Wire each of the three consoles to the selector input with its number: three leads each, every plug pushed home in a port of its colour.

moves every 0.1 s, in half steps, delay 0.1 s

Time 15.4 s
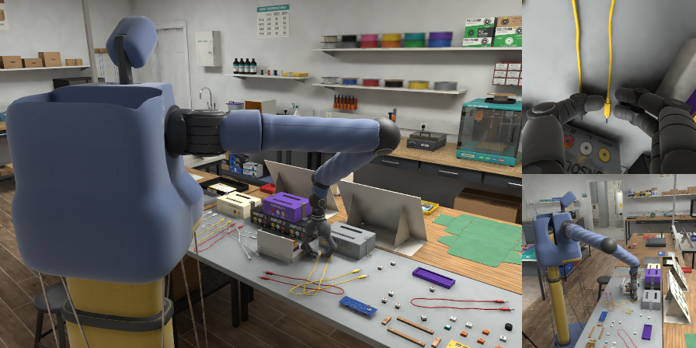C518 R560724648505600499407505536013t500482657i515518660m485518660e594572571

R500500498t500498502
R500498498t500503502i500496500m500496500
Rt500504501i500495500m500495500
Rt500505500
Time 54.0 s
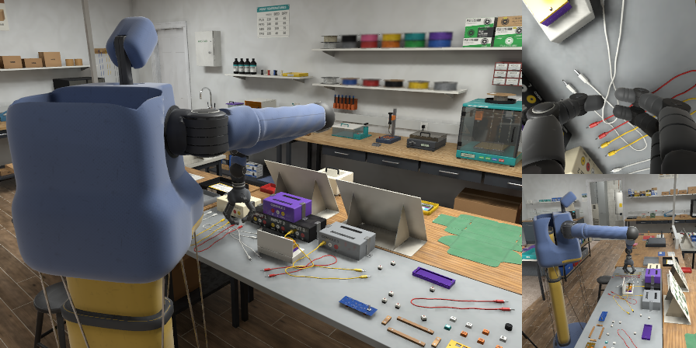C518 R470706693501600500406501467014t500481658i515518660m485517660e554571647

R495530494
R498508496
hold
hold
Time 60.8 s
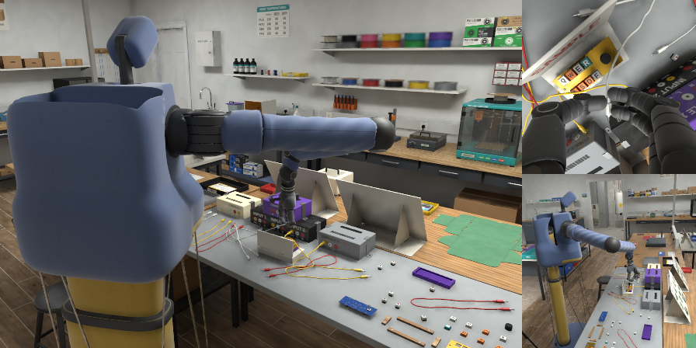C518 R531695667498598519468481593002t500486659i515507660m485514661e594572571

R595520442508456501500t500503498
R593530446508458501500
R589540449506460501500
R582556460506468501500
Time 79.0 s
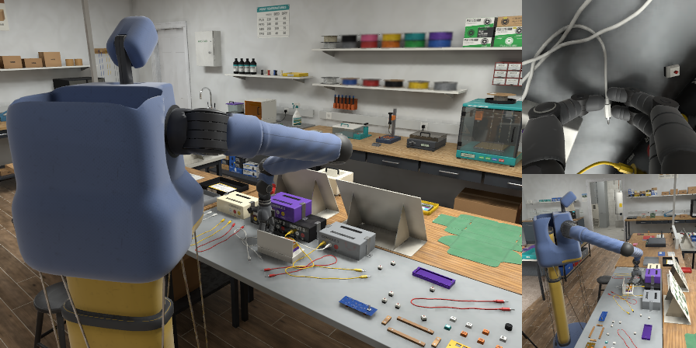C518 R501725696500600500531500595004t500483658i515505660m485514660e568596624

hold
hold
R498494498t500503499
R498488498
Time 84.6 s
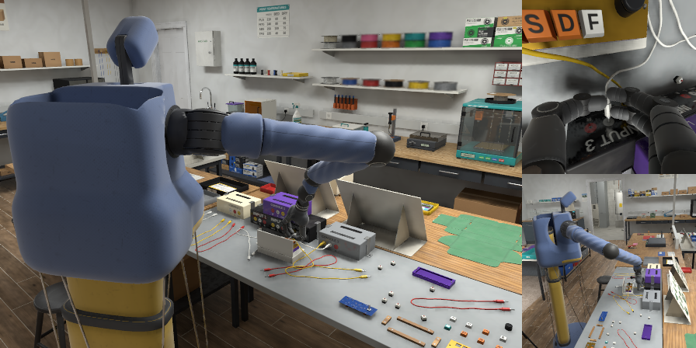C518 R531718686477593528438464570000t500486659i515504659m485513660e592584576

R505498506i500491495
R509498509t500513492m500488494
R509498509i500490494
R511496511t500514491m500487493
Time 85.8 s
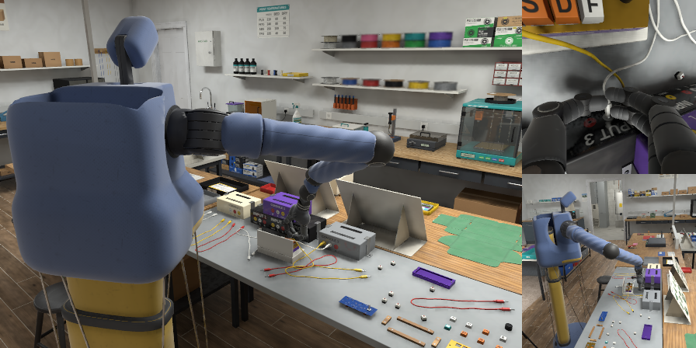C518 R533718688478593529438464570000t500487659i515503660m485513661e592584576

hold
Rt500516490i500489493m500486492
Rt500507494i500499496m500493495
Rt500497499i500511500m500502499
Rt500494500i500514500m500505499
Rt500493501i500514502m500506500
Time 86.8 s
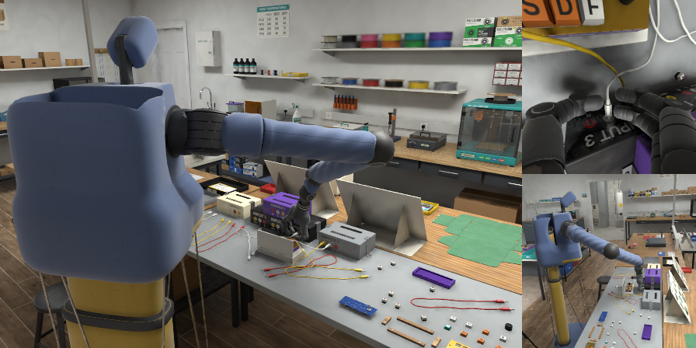C518 R533718688477593528438464570016t500480659i515518660m485518660e592584576

R495472486498500496500t500501500
R481460476487500489500
R460456466470500477500
R448458467463498472500e469484614
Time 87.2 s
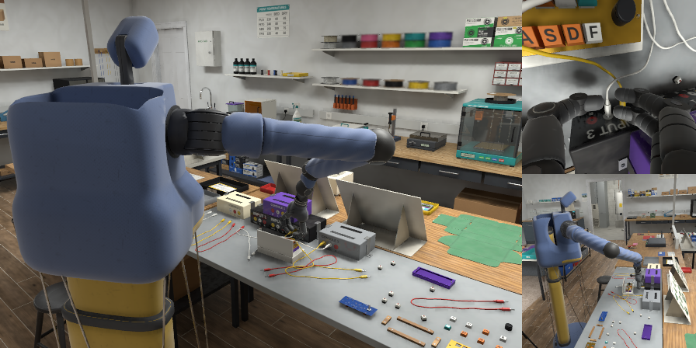C518 R529711682486597518435477573014t500481659i515518660m485518660e591581582

R455466474465498471500e464484618
R472478481474500479500
R487488489
hold
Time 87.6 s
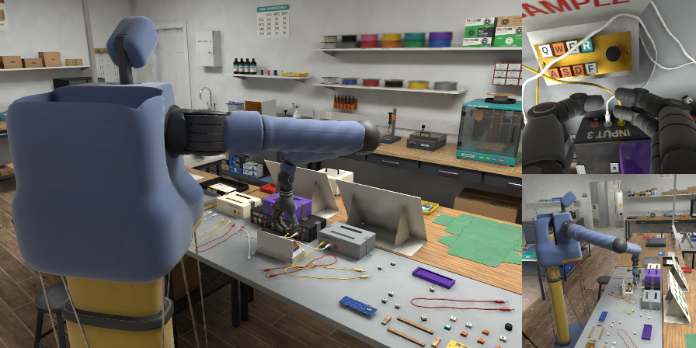C518 R524706678500600502434499575014t500481659i515518660m485518660e586579598

hold
hold
hold
hold
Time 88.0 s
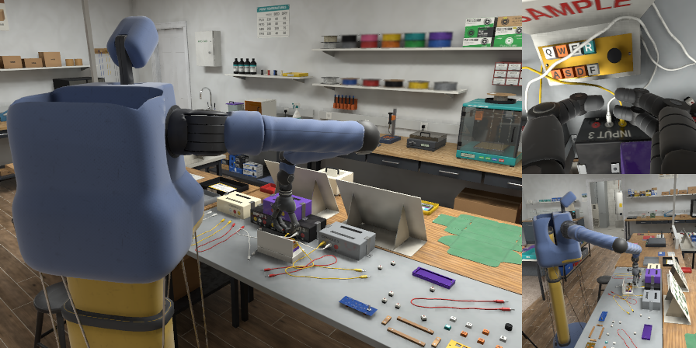C518 R524706678500600501433499575014t500481659i515518660m485518660e585579599

R494496501
hold
hold
hold
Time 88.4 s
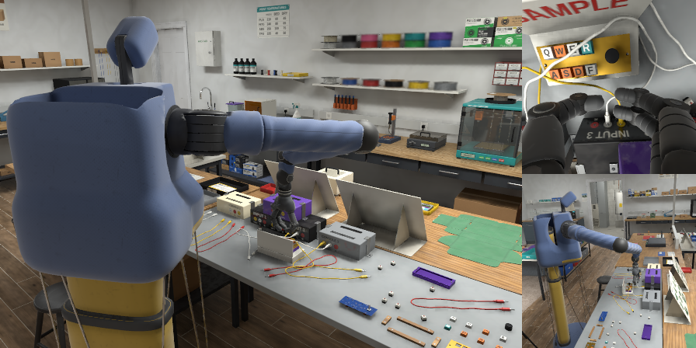C518 R523706678500600501433500575014t500481659i515518660m485518660e585579600

hold
R495472494
R493448489498494500500
R483428470500472500500
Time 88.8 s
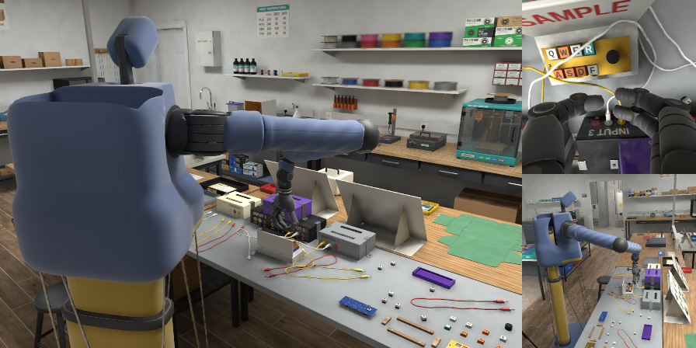C518 R523701677500600500432500573014t500481659i515518660m485518660e586577598

R473424450500450500500
R468434441500432498500e513470471
R466454439498422498500e510472479
R468470441498418500500
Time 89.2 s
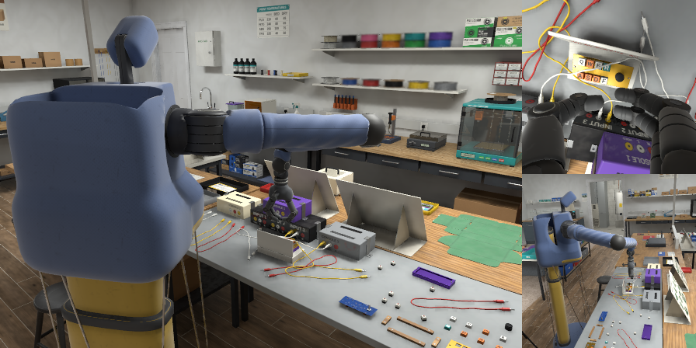C518 R517687665500600501406500534014t500481659i515518660m485518660e589570592

R468480443498418500500
R468486441498418500500
R468492441498418500500
R468496441498420498500e505494487
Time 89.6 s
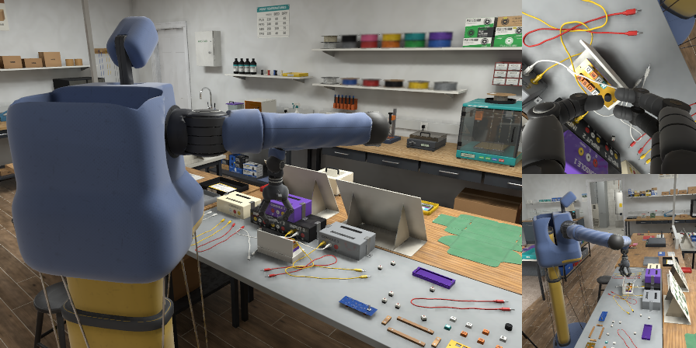C518 R511684653500600501404500471014t500481659i515518660m485518660e591569587

R468500443498420498500
R468504445498418500500
R468508441498418500500
R468514441500420500500
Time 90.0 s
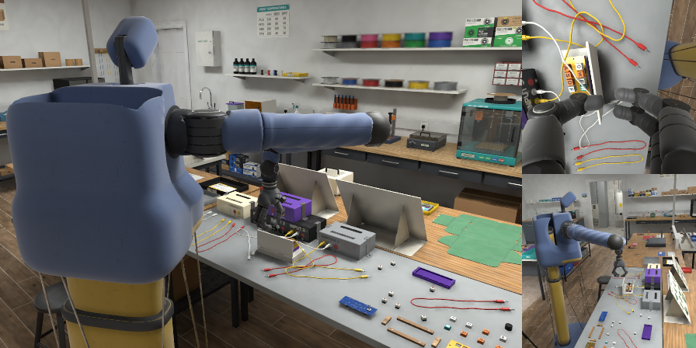C518 R504686640500600500439500421014t500481659i515518660m485518660e591570586

R470522441500420500500e503514486
R468532439500420500500e501516490
R466544439500422500500
R468564443498432500500
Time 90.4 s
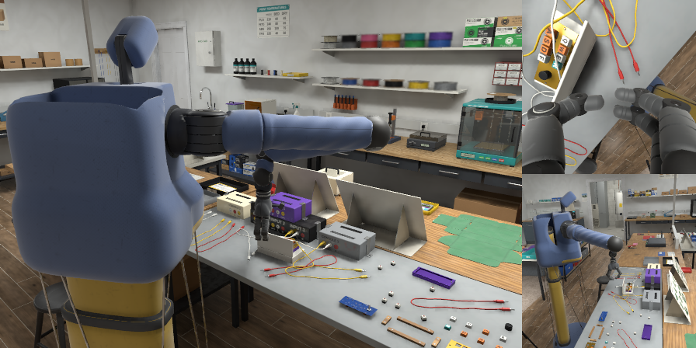C518 R498693627500600500496500400014t500481659i515518660m485518660e590575586

R475580450498446500500
R483574468500470500500
R490556483502490502500e499526486
R495530492
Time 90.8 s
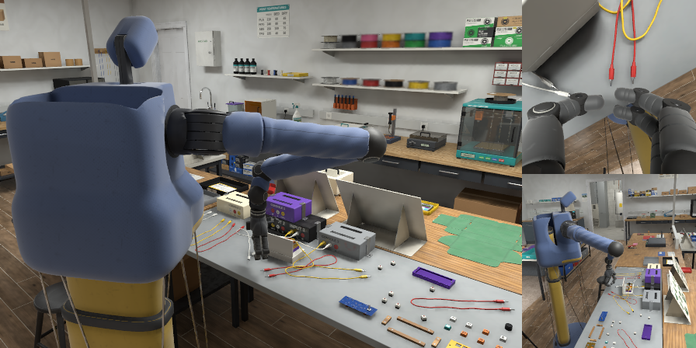C518 R494709620500600500522500402014t500481659i515518660m485518660e589584588

hold
hold
hold
hold
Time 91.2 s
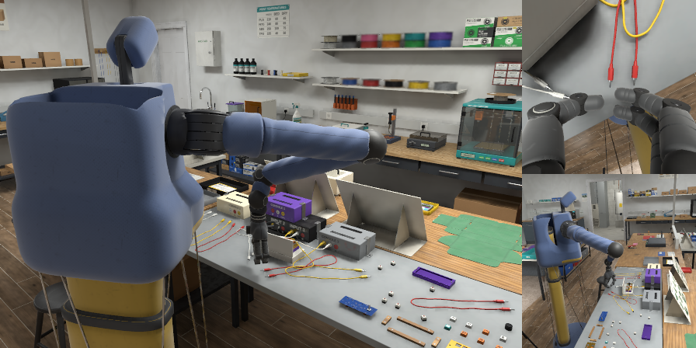C518 R494710620499600500522500402014t500481659i515518660m485518660e589585587

hold
hold
R500498498
hold
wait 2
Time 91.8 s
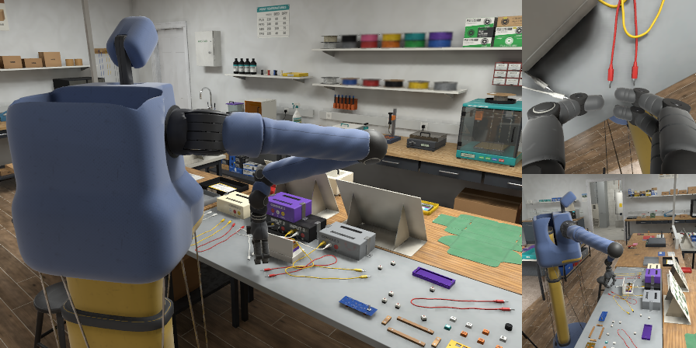C518 R494711620499600500522500402014t500481659i515518660m485518660e589584587

R512508501498500498500
R527522505494500499500
R539532506492500499500
R543536508492500497500
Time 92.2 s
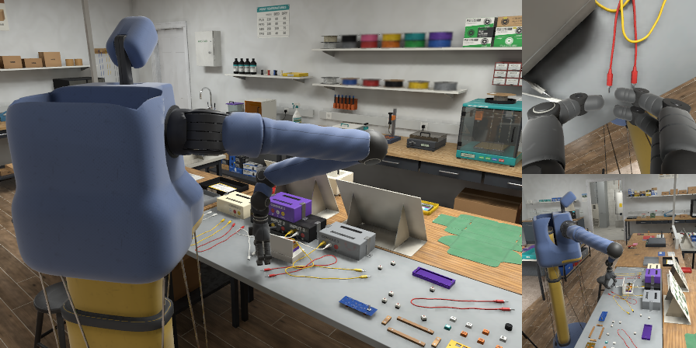C518 R498714620500600497522497402014t500481659i515518660m485518660e590585584

R533536505
R521534504498500498500
R510528501
R500520500
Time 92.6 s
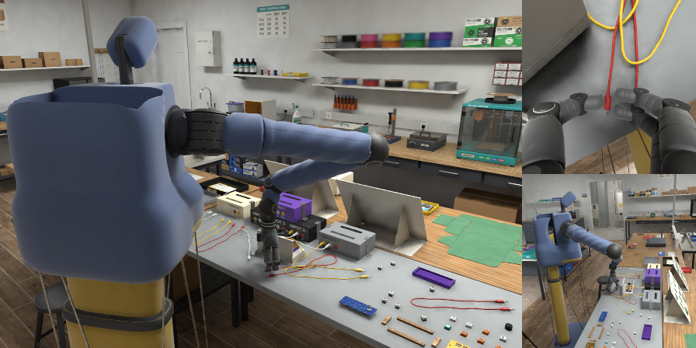C518 R506723622501600493522493403014t500481659i515518660m485518660e589587584

hold
R498502496
Rt500499501
hold
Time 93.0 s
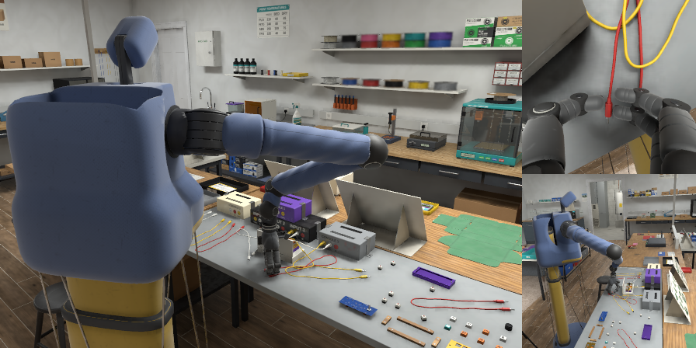C518 R506724622501600493522493403013t500481658i515518660m485517660e589588584

Rt500499501m500501501
R498500498
R498500498500500500500t500500501i500498500m500499501
Rt500504501i500495500m500495500
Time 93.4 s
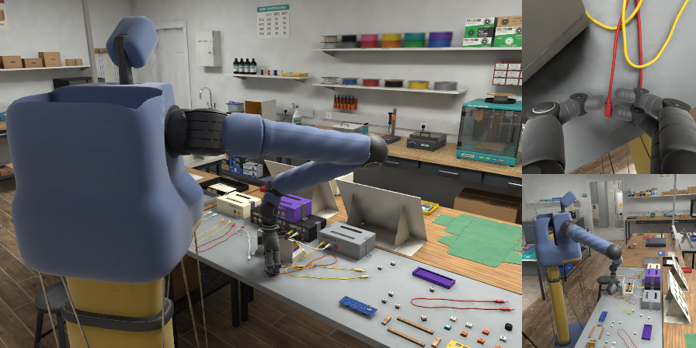C518 R506724622501600493522493403013t500481658i515518660m485517660e589588584

hold
Rt500504501i500495500m500495500
Rt500498501i500495500m500499500
Ri500495500
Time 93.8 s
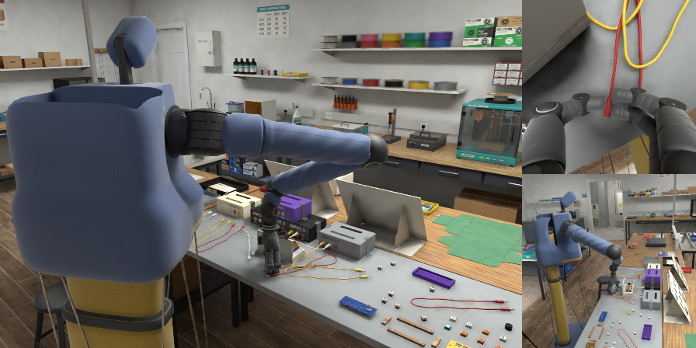C518 R506724622501600493522493403005t500485658i515513660m485513661e589588584

Ri500495500m500501500
Ri500494500
Ri500494500
Rt500500501i500498500m500499500
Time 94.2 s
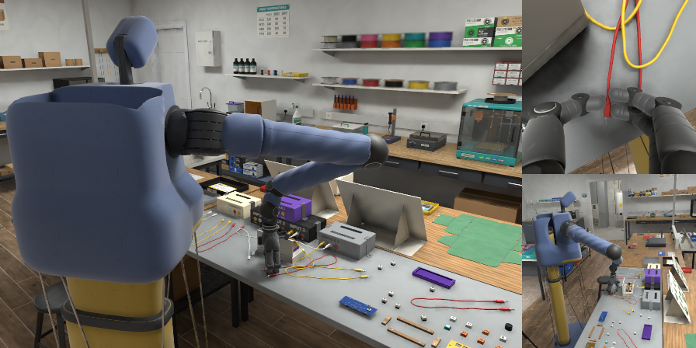C518 R506724622501600493522493403005t500483658i515507661m485514661e589588583

Rt500502500i500499499m500497499
Rt500503499i500499498m500496498
Rt500503499i500498498
R498494498
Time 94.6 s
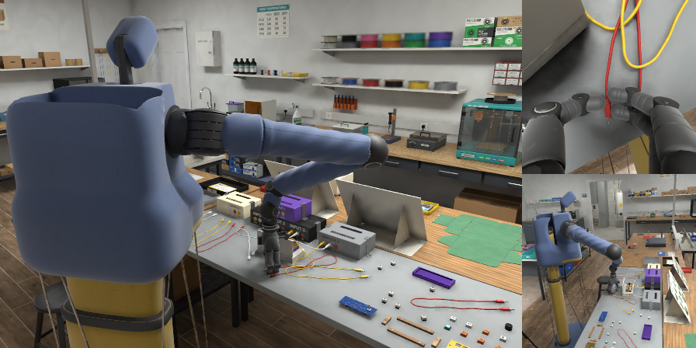C518 R506724622501600493522493403003t500484658i515506660m485513660e589588584

R498488498
R496482498t500502500i500499499m500497499
R496480498
R496478498
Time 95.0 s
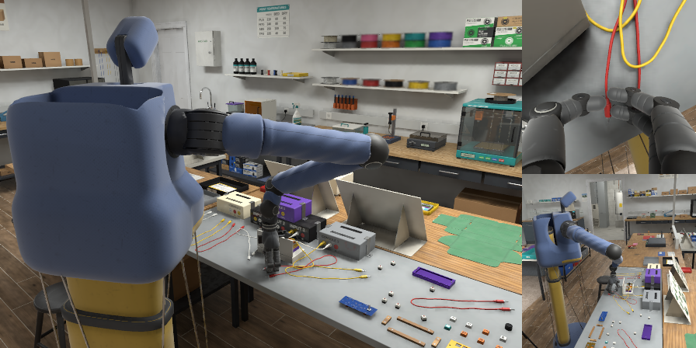C518 R506722622501600493522493403003t500484658i515506660m485513660e590587583

R498478498e502486496
R498484498
hold
R498496498
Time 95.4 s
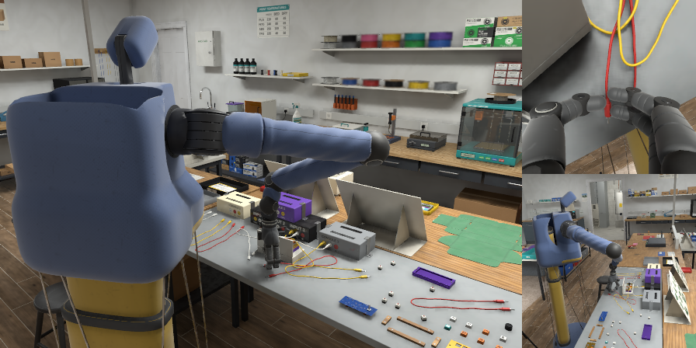C518 R506719622501600493522493403003t500484658i515507660m485513660e590585583

hold
hold
R498480498
R500456500
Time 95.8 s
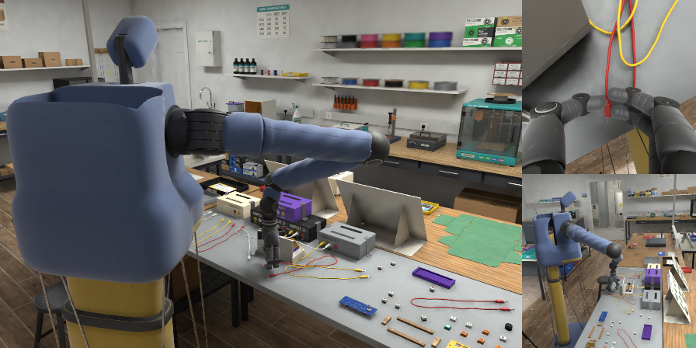C518 R506717622501600493522493403003t500484658i515507660m485513660e590584583

R508430503498508500500
R521406508498520498500
R535402513496540498500e519444450
R548410517494560499500i500498499
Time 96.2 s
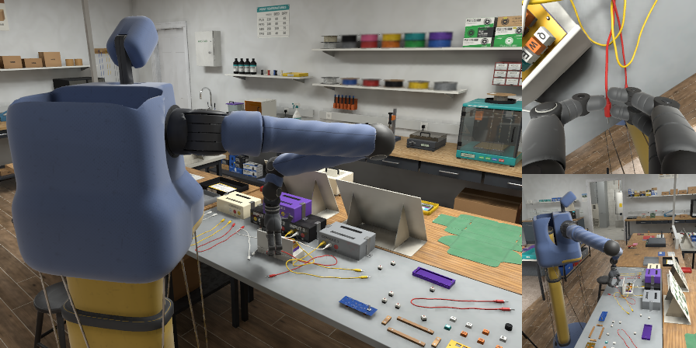C518 R511699623500600492506492400003t500484658i515507660m485513660e593575575

R557428522492574501500t500503499
R561446522490580501500i500497499m500496499
R561460522490580503500
R558470520492580503500
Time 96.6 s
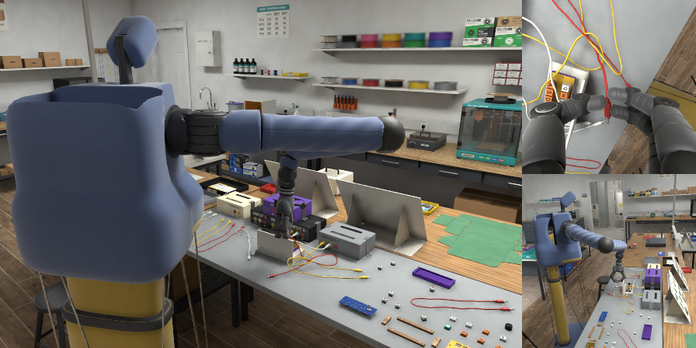C518 R524687628493599488450486414002t500485659i515506660m485513661e596569561

R556480518494580503500m500496498
R556486518494580505500t500504499i500497499e504490441
R558494518497580506500e504488437
R558500520499580506500
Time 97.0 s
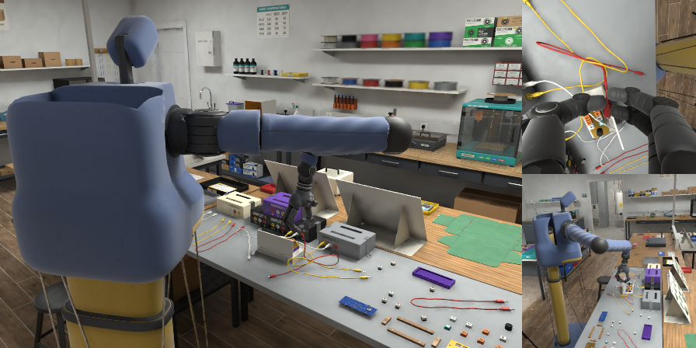C518 R537684633482598491411480460002t500485659i515506660m485513661e597566549

R558508518499580506500
R558512518499580506500
R560522520501580506500
R560532518503580506500
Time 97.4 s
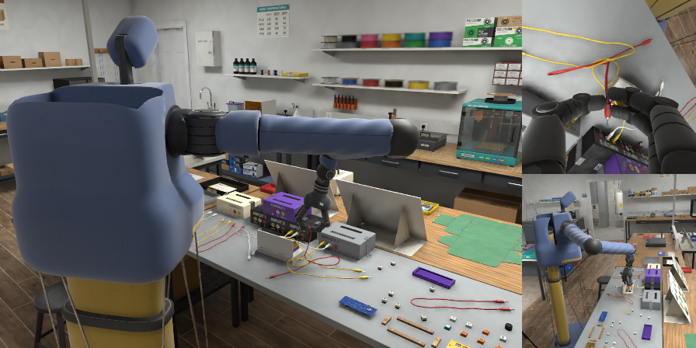C518 R550688638475597503405475519002t500485659i515506661m485513661e597567537

R562548520505578506500
R563564522507574505500
R556580520506558503500
R544590520506538501500
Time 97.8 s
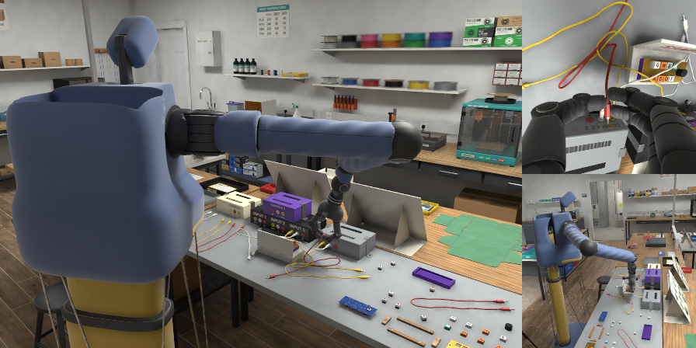C518 R563702644476595518429470564002t500485659i515506661m485513661e596568533

R528584515504520500500
R513566507
R504538502
hold
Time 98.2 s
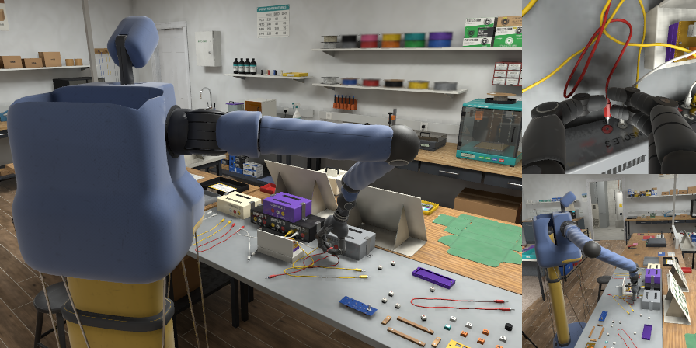C518 R568717646477595521436469570002t500485659i515506661m485513661e596572538

R496498496502500498500
Rt500503499i500498499
hold
Rt500503498
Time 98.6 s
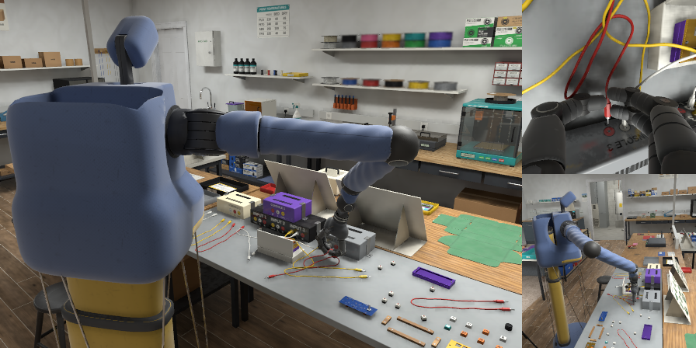C518 R568717646478595522436469570002t500485659i515506661m485513661e596572538

hold
R496498500
R496496500
hold
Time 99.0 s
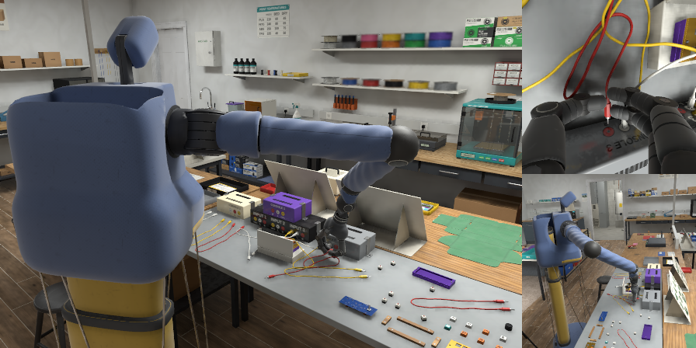C518 R568717646478595522436469570002t500485659i515506661m485512661e596572539

hold
R505498506498500502500e502496518
R511498513496500504500
R512496515
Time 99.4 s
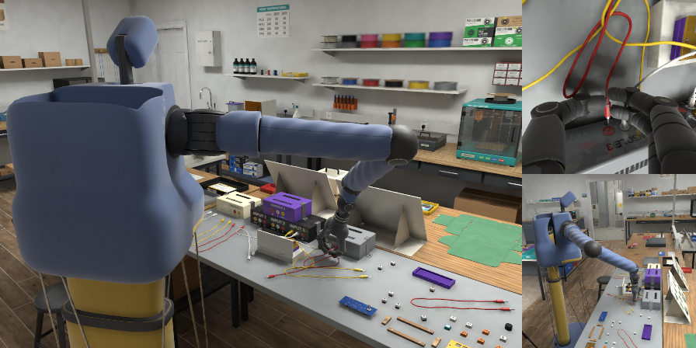C518 R569717648476595521436469570002t500485659i515506661m485512661e597571541

R507498507
R505496506
R504496504
R502496504
